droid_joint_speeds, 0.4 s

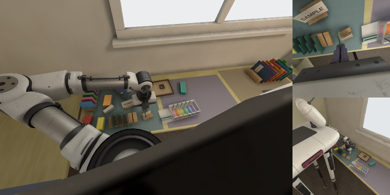R joints -48 102 97 144 -92 -76 -87, 505 -113 122, -1 0 -100, -14 -99 0, 3. Torso joints 643. Base. Head -20 56. Camera 236 -25 657, 52 -19 -83, -35 -94 0

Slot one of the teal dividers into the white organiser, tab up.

[0.82, -0.02, -0.03, -0.25, -0.06, -0.06, -0.62, 0.97, 0.000, 0.000, 0.000, 0.000, 0.00, 0.00]
